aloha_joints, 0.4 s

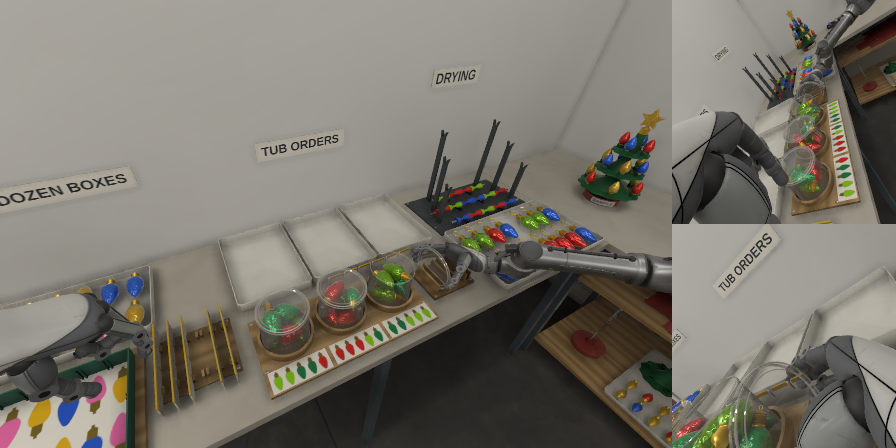R joints 37 66 -50 107 130 -9 21, 646 -179 65, 0 97 -25, 100 0 0, 104, tips 8 -14 130, 26 121 130, 7 117 132, -11 116 130. L joints 74 104 -58 92 147 -78 -57, 521 480 312, 6 -16 -99, -36 92 -17, 28, tips 14 -21 134, 17 -81 136, 7 -47 80, -11 -44 71. Torso joints 595. Base. Camera 240 332 685, 70 -36 -62, -45 -89 2
[1.300, 1.809, -1.005, 1.613, 2.558, -1.363, -0.995, 0.27, 0.014, -0.021, 0.134, 0.017, -0.081, 0.136, 0.007, -0.047, 0.080, -0.011, -0.044, 0.071, 0.650, 1.158, -0.866, 1.870, 2.272, -0.150, 0.364, 1.00, 0.008, -0.014, 0.130, 0.026, 0.121, 0.130, 0.007, 0.117, 0.132, -0.011, 0.116, 0.130, 0.595, 0.000, 0.000, 0.000]

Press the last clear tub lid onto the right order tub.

[1.300, 1.810, -1.005, 1.614, 2.559, -1.363, -0.995, 0.27, 0.013, -0.021, 0.134, 0.017, -0.081, 0.136, 0.007, -0.047, 0.079, -0.011, -0.044, 0.071, 0.772, 1.254, -0.937, 1.942, 2.286, -0.120, 0.454, 0.97, 0.007, 0.010, 0.133, 0.024, 0.100, 0.136, 0.007, 0.108, 0.134, -0.011, 0.110, 0.131, 0.595, 0.000, 0.000, 0.000]
